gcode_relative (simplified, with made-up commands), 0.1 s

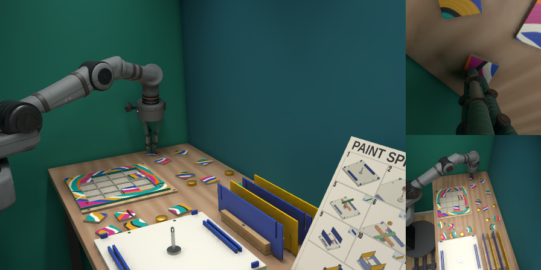R 662 346 22, 0 21 -98, 0 -98 -21, 9. Base. Camera 138 -1195 522, 42 87 -27, 89 -45 -5

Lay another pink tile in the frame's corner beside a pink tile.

G91 G1 X-2.8 Y-1.5 Z-0.6 A0.0 B0.0 C0.0 S9.4
